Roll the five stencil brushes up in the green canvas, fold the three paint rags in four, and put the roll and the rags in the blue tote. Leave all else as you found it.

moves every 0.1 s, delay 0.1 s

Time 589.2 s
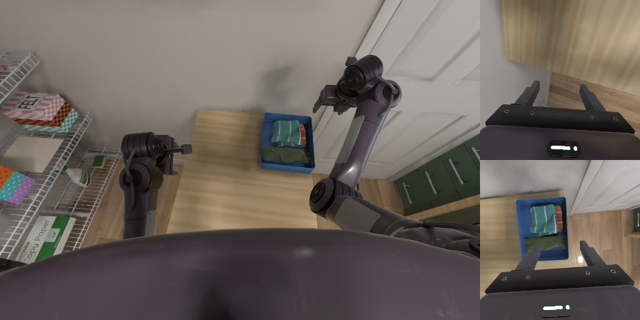C561 R582632375502595530600500491080e558610283 L447646330503593536500536407080e451623224

hold
L499499499
hold
hold
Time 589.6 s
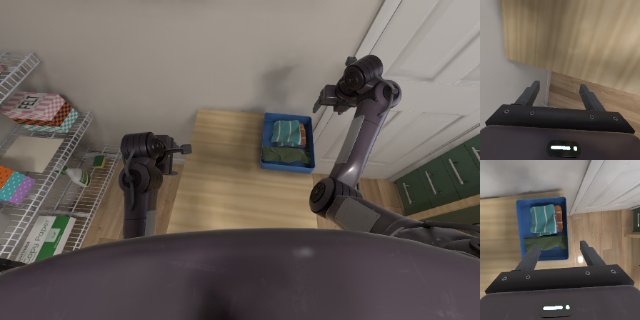C561 R581632375502595530600500491080e558610283 L447646330503593536500536407080e451623224

hold
hold
hold
hold
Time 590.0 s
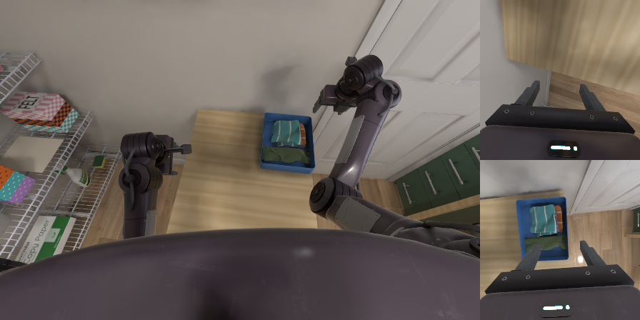C561 R582632375502595530600500491080e558610283 L447646330503593536500536407080e451623224

done
